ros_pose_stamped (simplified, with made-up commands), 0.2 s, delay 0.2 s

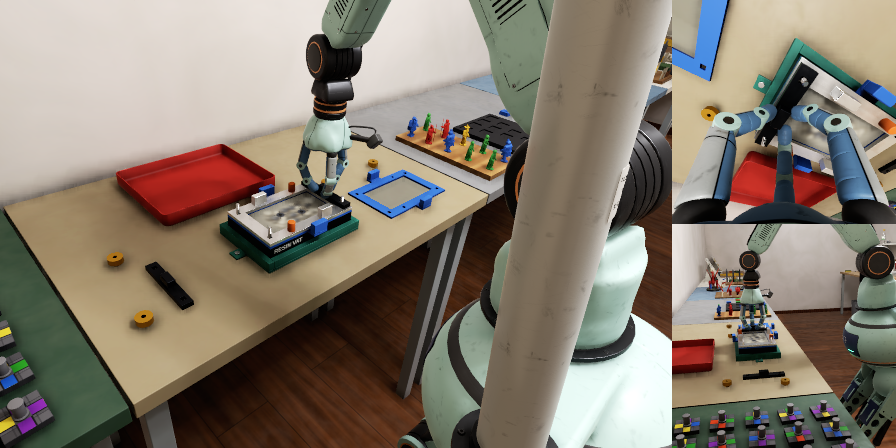R 429 -80 72, 0 0 -100, 0 100 0, 20, tips 0 -18 147, 14 10 147, -15 10 147. Base. Camera -133 478 509, 57 -61 -55, -69 -72 8
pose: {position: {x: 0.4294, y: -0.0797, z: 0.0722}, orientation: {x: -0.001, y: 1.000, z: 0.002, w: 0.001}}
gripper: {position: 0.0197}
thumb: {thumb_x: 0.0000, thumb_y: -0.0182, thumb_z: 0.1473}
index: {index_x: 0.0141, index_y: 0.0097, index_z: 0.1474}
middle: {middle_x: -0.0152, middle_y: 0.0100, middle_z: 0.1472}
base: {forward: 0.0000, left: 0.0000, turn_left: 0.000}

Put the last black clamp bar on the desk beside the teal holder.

pose: {position: {x: 0.4294, y: -0.0797, z: 0.0718}, orientation: {x: -0.001, y: 1.000, z: 0.002, w: 0.000}}
gripper: {position: 0.0046}
thumb: {thumb_x: 0.0000, thumb_y: 0.0063, thumb_z: 0.1315}
index: {index_x: -0.0119, index_y: -0.0085, index_z: 0.1256}
middle: {middle_x: 0.0108, middle_y: -0.0078, middle_z: 0.1264}
